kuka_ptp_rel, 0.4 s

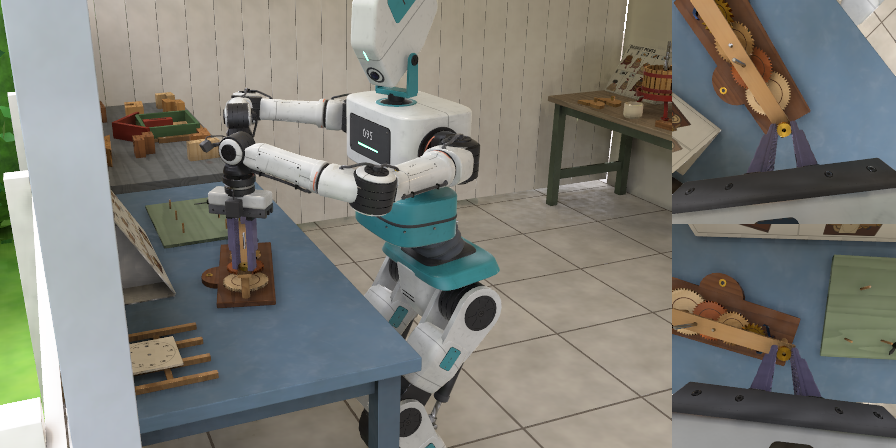R joints 94 36 -83 106 -84 98 81, 430 -136 96, 0 0 -100, -19 -98 0, 25. L joints 91 27 -79 79 -91 101 -81, 532 141 96, 0 0 -100, -73 68 0, 25. Torso joints 284. Base. Camera 1038 1618 784, -41 -84 -36, -89 45 -1

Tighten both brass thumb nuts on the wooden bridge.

R: PTP_REL {A1 1.57, A2 0.22, A3 -2.14, A4 0.19, A5 0.77, A6 -1.61, A7 47.96}
R: GRIP(0.0)
L: PTP_REL {A1 -0.01, A2 -0.03, A3 -0.22, A4 -0.05, A5 0.04, A6 -0.12, A7 -47.88}
L: GRIP(0.4)
SET_torso({t1 1.1})
